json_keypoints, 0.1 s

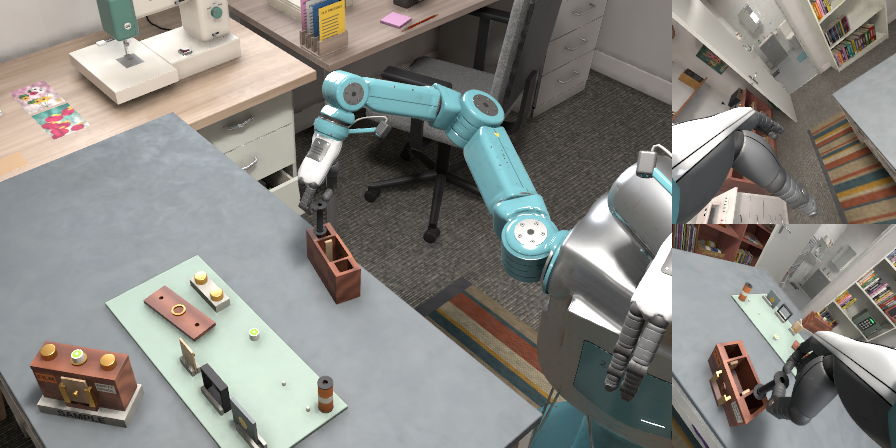R 261 -614 151, 1 1 -100, 100 0 1, 10, tips 18 29 107, 18 63 108, 6 45 64. L 509 7 438, 0 0 -100, -100 0 0, 96, tips 15 12 123, 21 -106 124, 4 -106 125. Base. Camera 1093 50 1048, -60 -45 -66, -60 80 -1
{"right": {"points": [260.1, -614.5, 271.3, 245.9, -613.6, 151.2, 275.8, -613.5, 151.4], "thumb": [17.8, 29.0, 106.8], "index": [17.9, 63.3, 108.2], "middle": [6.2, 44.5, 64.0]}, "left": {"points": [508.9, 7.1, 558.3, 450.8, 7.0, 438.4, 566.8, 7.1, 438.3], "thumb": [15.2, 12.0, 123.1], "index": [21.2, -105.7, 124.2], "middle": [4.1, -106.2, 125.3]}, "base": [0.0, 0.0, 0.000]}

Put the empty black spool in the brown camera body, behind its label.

{"right": {"points": [251.3, -618.9, 265.8, 241.2, -618.1, 145.8, 261.2, -618.1, 145.8], "thumb": [17.2, 31.8, 104.7], "index": [18.7, 58.3, 106.0], "middle": [6.2, 44.6, 63.9]}, "left": {"points": [508.9, 7.0, 558.3, 450.9, 7.0, 438.3, 566.9, 7.1, 438.3]}}
